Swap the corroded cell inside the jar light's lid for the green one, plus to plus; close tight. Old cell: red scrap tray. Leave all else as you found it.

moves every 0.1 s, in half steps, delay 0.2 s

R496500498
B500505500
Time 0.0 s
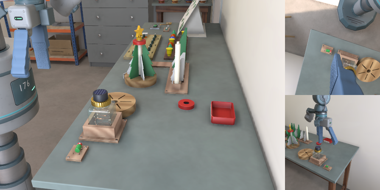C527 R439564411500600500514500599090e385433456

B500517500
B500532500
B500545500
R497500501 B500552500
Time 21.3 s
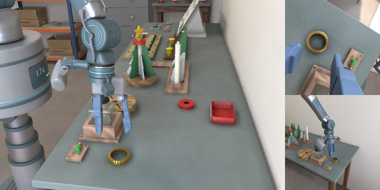C527 R471604408494597476400494498060e427468463

R479438554463502499500
R478446558459502499500
R477454560457502498500
R478468562455502497500
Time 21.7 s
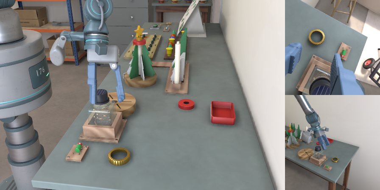C527 R467590421496586449400496500060e424454480

R477484560453502496500
R485498548461500498500
R490506531475500497500
R494504513487500499500
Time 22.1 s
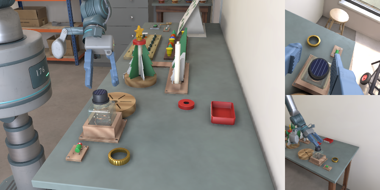C527 R463586432498567426400499502060e428454490

hold
hold
R497498501
hold
R497500501
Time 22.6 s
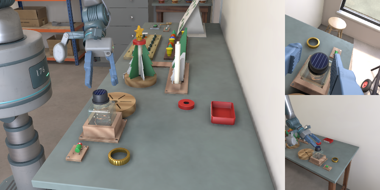C527 R462587435499561421400500501060e434457494

hold
hold
R497498501
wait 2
R498506495500502500500
R501514489
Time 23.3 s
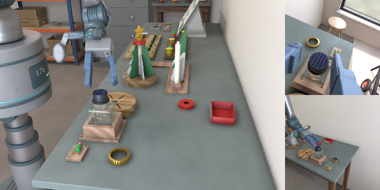C527 R462587435499561421400500501060e434457494

R501524483
R501526483
R501520487
R503510495
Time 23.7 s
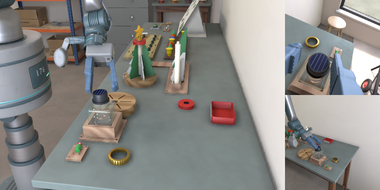C527 R463593431498561421400500502060e437462491

hold
hold
R497496501500500500478
hold
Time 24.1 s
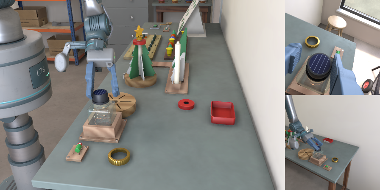C527 R463594430498561421400500502060e438463490

hold
R499498502
hold
R499498502500500500494
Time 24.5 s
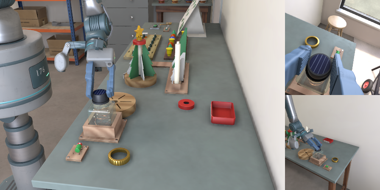C527 R463594430498561421400500502043e438463490

hold
hold
R497492501
R497482501
R497462501
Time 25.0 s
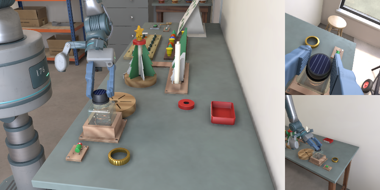C527 R463594430498561421400500502043e438463490

R497446501
R497448501
R499458502
R499476502
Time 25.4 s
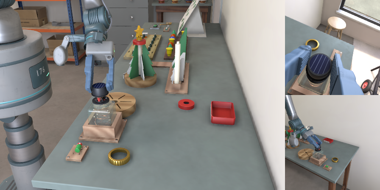C527 R463586430498561421400500502043e431456492

hold
hold
R517502501498498499500
R539508502498496499500
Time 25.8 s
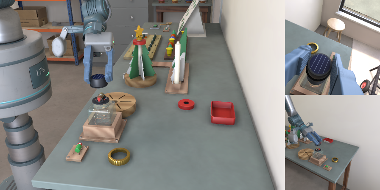C527 R463582430498561421400500502043e429454493

R567522502500492500500
R589538503500490500500
R599556504498488499500
R599570506499488497500
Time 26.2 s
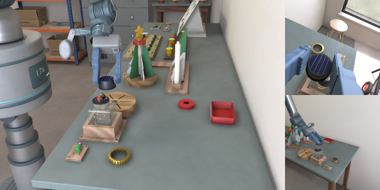C527 R471584430500561421400499500043e434458493

R591582504499488497500
R582588504501490498500
R567592502501490498500
R551586504501492498500
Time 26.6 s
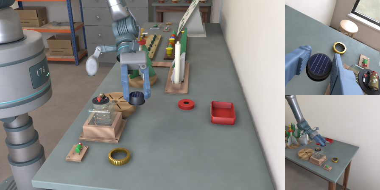C527 R495602431506560420400499492043e451480493

R530568503501494498500
R513544501
R504524502
R499510502
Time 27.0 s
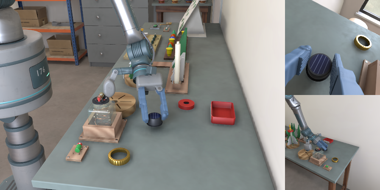C527 R505619432510560421401500487043e457495492

R497504501
R497500501500500500510
R497500501500500500509
hold
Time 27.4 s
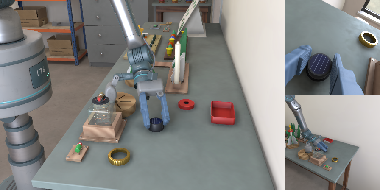C527 R505622432511561421401500487043e458496492

R498498499
hold
hold
hold
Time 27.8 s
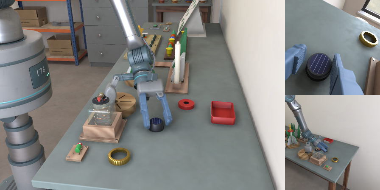C527 R505622432510561421401500487052e458497492

hold
hold
R499496502
hold
R497496501
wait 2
R497490503500500500506
R496480505
R493464506
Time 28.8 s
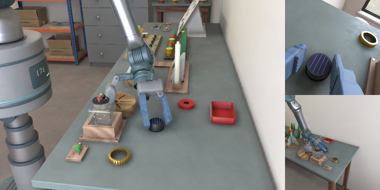C527 R505622432510561421401500487052e458496492

R484448506497502501500
R469430506496506505500
R453420502496510509478
R436412501495514511500
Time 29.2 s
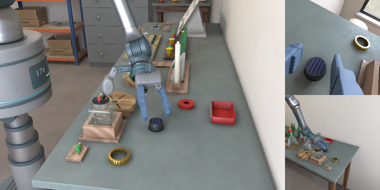C527 R502611433508560420401498489058e454487494

R419410498493518515500
R409414496492522516500
R403426495490524517500
R402452497490522517500
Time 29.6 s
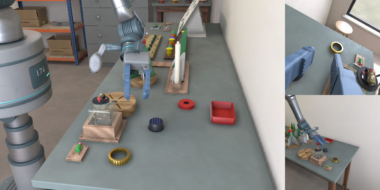C527 R486593432493556418401489501036e446472495

R407478497492522518500
R430498499493518515500
R456512500496512509500
R478510501496506505500
